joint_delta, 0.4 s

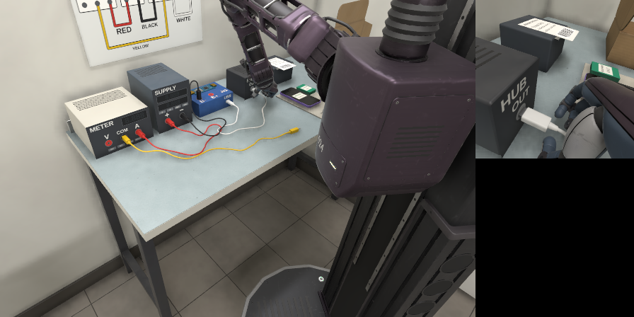R joints 123 49 127 113 24 -31 -106, 124 -621 805, 27 -40 -87, -83 -56 0, 15, tips 13 20 90, 14 59 92, 5 36 60, -8 35 52, -19 33 48. Torso joints 595. Base. Camera 329 397 1322, -10 -78 -62, -99 11 2

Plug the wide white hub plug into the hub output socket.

R500499499500500502500485t502511498i501490497m500500501r500499503l501500502 B500500500
